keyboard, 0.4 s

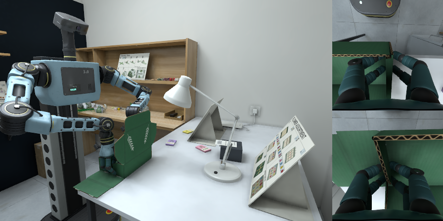R -243 448 758, 13 99 -7, 47 0 88, 0, tips 19 -4 129, 19 10 129, -19 5 129, -19 -9 131. L -178 437 968, 0 100 0, 46 0 89, 11, tips 18 15 128, 19 -12 127, -19 -12 127, -19 15 128. Base. Camera 1212, 0 21 98, 100 -1 0

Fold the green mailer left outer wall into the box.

L> d18 r62 s10 z11 thumb 0 4 3 index 0 -6 4 middle 0 -6 4 ring 0 5 3
